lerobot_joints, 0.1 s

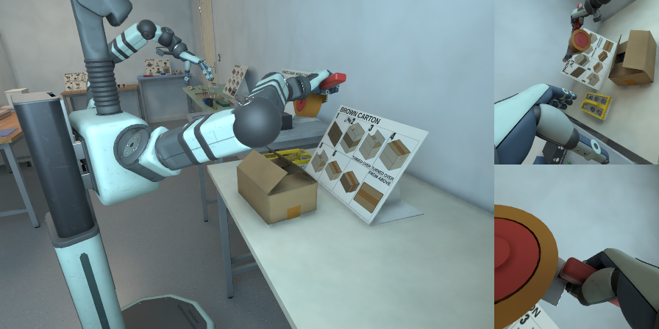R joints 136 64 62 114 28 48 -60, 616 -306 1143, 82 -13 -55, 55 -6 83, 0, tips 12 36 102, 18 43 105, 4 38 102, -9 41 100. L joints 159 50 63 97 61 -44 -72, 443 190 1161, 8 -9 -99, -63 76 -12, 81, tips 13 10 103, 18 -90 104, 3 -90 105, -11 -90 102. Torso joints 620. Base. Camera -140 -867 1282, 56 74 -38, 78 -62 -5
{"right_j1.pos": 136.3, "right_j2.pos": 63.9, "right_j3.pos": 61.8, "right_j4.pos": 113.6, "right_j5.pos": 28.1, "right_j6.pos": 48.2, "right_j7.pos": -59.9, "right_grip.pos": 0, "right_thumb_x.pos": 12.4, "right_thumb_y.pos": 35.7, "right_thumb_z.pos": 102.0, "right_index_x.pos": 17.7, "right_index_y.pos": 42.7, "right_index_z.pos": 104.5, "right_middle_x.pos": 3.7, "right_middle_y.pos": 38.4, "right_middle_z.pos": 102.2, "right_ring_x.pos": -9.5, "right_ring_y.pos": 40.8, "right_ring_z.pos": 100.2, "left_j1.pos": 159.0, "left_j2.pos": 50.0, "left_j3.pos": 63.3, "left_j4.pos": 97.2, "left_j5.pos": 60.6, "left_j6.pos": -44.1, "left_j7.pos": -72.4, "left_grip.pos": 100, "left_thumb_x.pos": 12.9, "left_thumb_y.pos": 10.5, "left_thumb_z.pos": 103.3, "left_index_x.pos": 17.7, "left_index_y.pos": -89.5, "left_index_z.pos": 104.1, "left_middle_x.pos": 3.3, "left_middle_y.pos": -89.6, "left_middle_z.pos": 105.4, "left_ring_x.pos": -10.5, "left_ring_y.pos": -90.2, "left_ring_z.pos": 102.4, "t1.pos": 620.4, "forward.pos": 0.0, "left.pos": 0.0, "turn_left.pos": 0.0}

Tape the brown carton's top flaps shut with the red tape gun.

{"right_j1.pos": 132.7, "right_j2.pos": 56.5, "right_j3.pos": 60.5, "right_j4.pos": 111.9, "right_j5.pos": 20.3, "right_j6.pos": 55.6, "right_j7.pos": -59.7, "right_grip.pos": 0, "right_thumb_x.pos": 16.2, "right_thumb_y.pos": 53.8, "right_thumb_z.pos": 94.4, "right_index_x.pos": 15.6, "right_index_y.pos": 24.1, "right_index_z.pos": 93.7, "right_middle_x.pos": 3.5, "right_middle_y.pos": 35.9, "right_middle_z.pos": 100.5, "right_ring_x.pos": -9.5, "right_ring_y.pos": 41.0, "right_ring_z.pos": 100.3, "left_j1.pos": 159.1, "left_j2.pos": 50.1, "left_j3.pos": 63.4, "left_j4.pos": 97.4, "left_j5.pos": 60.6, "left_j6.pos": -44.1, "left_j7.pos": -72.3, "left_grip.pos": 100, "left_thumb_x.pos": 12.9, "left_thumb_y.pos": 10.4, "left_thumb_z.pos": 103.5, "left_index_x.pos": 17.8, "left_index_y.pos": -89.4, "left_index_z.pos": 104.2, "left_middle_x.pos": 3.3, "left_middle_y.pos": -89.2, "left_middle_z.pos": 105.3, "left_ring_x.pos": -10.5, "left_ring_y.pos": -90.1, "left_ring_z.pos": 102.4, "t1.pos": 620.5, "forward.pos": 0.0, "left.pos": 0.0, "turn_left.pos": 0.0}
